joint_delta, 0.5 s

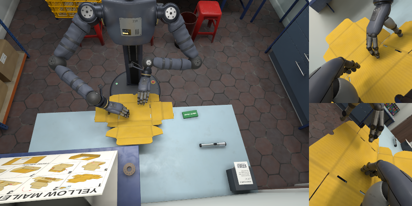R joints 50 41 -66 93 86 -56 -51, 509 -109 14, 10 3 -99, 5 100 3, 96, tips 15 -14 122, 21 105 124, 4 104 125, -12 107 122, -28 104 102. L joints 40 35 -82 131 -5 -84 74, 417 41 51, 26 -6 -96, -94 22 -27, 96, tips 15 12 123, 21 -106 124, 4 -106 125, -13 -107 122, -28 -104 102. Torso joints 691. Base. Camera 985 15 1071, -45 9 -89, 9 99 6

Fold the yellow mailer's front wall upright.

R496495494489495501497500t501504501i500501501m501504501r500500500l500500500 L407522400499126570598500t500500500i500500500m500500500 T498 B500500500
